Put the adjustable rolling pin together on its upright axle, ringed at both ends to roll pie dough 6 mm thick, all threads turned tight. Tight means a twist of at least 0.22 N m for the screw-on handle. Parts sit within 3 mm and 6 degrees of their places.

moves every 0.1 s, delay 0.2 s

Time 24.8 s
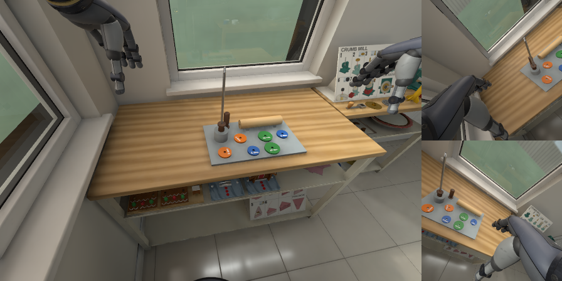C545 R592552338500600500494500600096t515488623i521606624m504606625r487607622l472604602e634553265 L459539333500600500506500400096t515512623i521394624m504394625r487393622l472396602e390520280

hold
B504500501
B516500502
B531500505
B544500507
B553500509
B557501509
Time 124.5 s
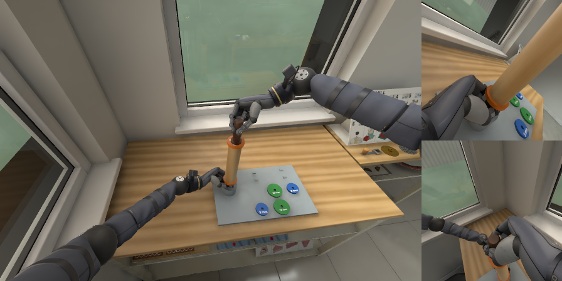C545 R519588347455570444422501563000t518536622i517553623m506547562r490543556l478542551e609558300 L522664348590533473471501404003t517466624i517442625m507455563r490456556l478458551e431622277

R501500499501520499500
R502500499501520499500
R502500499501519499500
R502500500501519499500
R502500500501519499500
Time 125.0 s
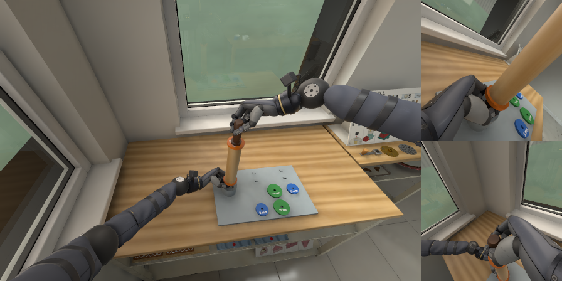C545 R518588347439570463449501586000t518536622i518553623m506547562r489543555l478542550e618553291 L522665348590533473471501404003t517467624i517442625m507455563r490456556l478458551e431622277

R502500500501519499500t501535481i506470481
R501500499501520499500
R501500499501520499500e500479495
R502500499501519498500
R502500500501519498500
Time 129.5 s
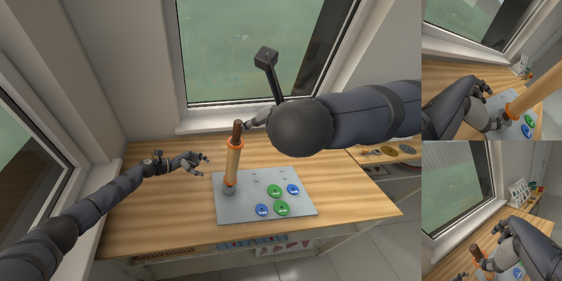C545 R529569334461571559584500555040t515509625i515584625m506544574r490540566l478539560e604533300 L492648357591532473472500404037t515489624i515418625m506456574r490460566l479461560e409612278

hold
hold
hold
hold
hold
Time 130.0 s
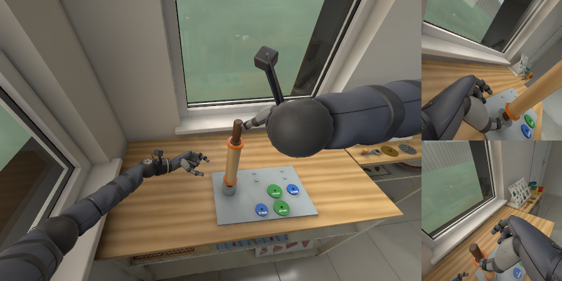C545 R529569334461571559584501555040t515509625i515584625m506544574r490540566l478539560e604533300 L492648357591532473472500404037t515489624i515418625m506456574r490460566l479461560e410612278

done
